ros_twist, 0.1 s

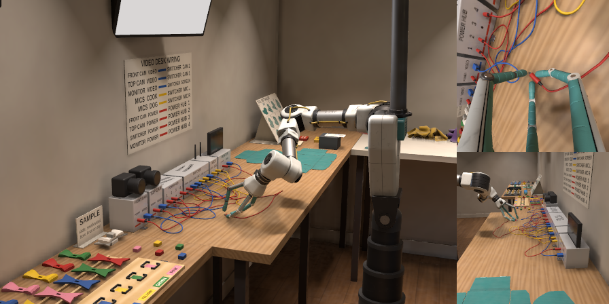R 574 39 14, 65 -10 -76, -75 12 -65, 21, tips 0 -22 199, 14 5 196, -14 5 196. Base. Camera -151 1937 717, 35 -91 -22, -93 -36 0

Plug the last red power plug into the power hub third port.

twist: {linear: {x: 0.000, y: 0.000, z: 0.000}, angular: {x: 0.00, y: 0.00, z: 0.00}}
gripper: {position: 0.034}
thumb: {thumb_x: 0.000, thumb_y: 0.000, thumb_z: 0.000}
index: {index_x: -0.019, index_y: 0.005, index_z: 0.009}
middle: {middle_x: 0.018, middle_y: 0.006, middle_z: 0.009}
cmd_vel: {linear: {x: 0.000, y: 0.000}, angular: {z: 0.00}}
